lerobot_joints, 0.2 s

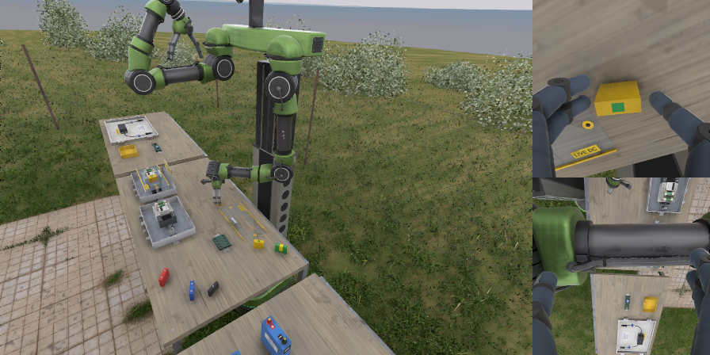R joints 5 79 132 3 109 -3, 241 -241 1632, 0 0 -100, 100 0 0, 126, tips 0 -75 146, 12 74 147, -12 74 147. L joints -52 -11 98 39 -78 99, 224 -75 921, 0 0 -100, -61 -79 0, 58, tips 0 37 145, 12 -38 146, -12 -38 147. Torso joints 836. Base. Camera 814 943 1800, -58 -62 -54, -75 66 4
{"right_j1.pos": 4.9, "right_j2.pos": 79.1, "right_j3.pos": 132.5, "right_j4.pos": 3.3, "right_j5.pos": 108.6, "right_j6.pos": -2.7, "right_grip.pos": 100, "right_thumb_x.pos": 0.0, "right_thumb_y.pos": -74.8, "right_thumb_z.pos": 145.6, "right_index_x.pos": 11.5, "right_index_y.pos": 73.6, "right_index_z.pos": 146.7, "right_middle_x.pos": -11.5, "right_middle_y.pos": 73.6, "right_middle_z.pos": 146.7, "left_j1.pos": -52.4, "left_j2.pos": -11.3, "left_j3.pos": 97.8, "left_j4.pos": 39.3, "left_j5.pos": -78.0, "left_j6.pos": 99.3, "left_grip.pos": 46, "left_thumb_x.pos": 0.0, "left_thumb_y.pos": 36.9, "left_thumb_z.pos": 145.3, "left_index_x.pos": 11.5, "left_index_y.pos": -37.8, "left_index_z.pos": 146.5, "left_middle_x.pos": -11.5, "left_middle_y.pos": -38.1, "left_middle_z.pos": 146.5, "t1.pos": 835.9, "forward.pos": 0.0, "left.pos": 0.0, "turn_left.pos": 0.0}

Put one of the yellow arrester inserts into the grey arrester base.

{"right_j1.pos": 4.9, "right_j2.pos": 79.1, "right_j3.pos": 132.5, "right_j4.pos": 3.3, "right_j5.pos": 108.5, "right_j6.pos": -2.7, "right_grip.pos": 100, "right_thumb_x.pos": 0.0, "right_thumb_y.pos": -74.8, "right_thumb_z.pos": 145.6, "right_index_x.pos": 11.5, "right_index_y.pos": 73.6, "right_index_z.pos": 146.8, "right_middle_x.pos": -11.5, "right_middle_y.pos": 73.6, "right_middle_z.pos": 146.8, "left_j1.pos": -52.4, "left_j2.pos": -11.3, "left_j3.pos": 97.9, "left_j4.pos": 39.4, "left_j5.pos": -77.9, "left_j6.pos": 99.2, "left_grip.pos": 29, "left_thumb_x.pos": 0.0, "left_thumb_y.pos": 25.9, "left_thumb_z.pos": 145.3, "left_index_x.pos": 11.5, "left_index_y.pos": -25.8, "left_index_z.pos": 146.5, "left_middle_x.pos": -11.5, "left_middle_y.pos": -26.1, "left_middle_z.pos": 146.5, "t1.pos": 835.9, "forward.pos": 0.0, "left.pos": 0.0, "turn_left.pos": 0.0}
